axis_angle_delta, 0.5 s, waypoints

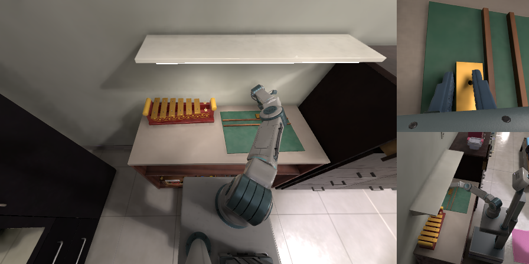R 686 -384 34, -16 -64 -75, -95 -10 28, 23. Base. Camera -5 150 776, 57 0 -82, 1 -100 0

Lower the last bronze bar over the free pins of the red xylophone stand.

position: 0.0 0.0 -1.0; rotation: 0.14 -0.97 -0.19 0.3
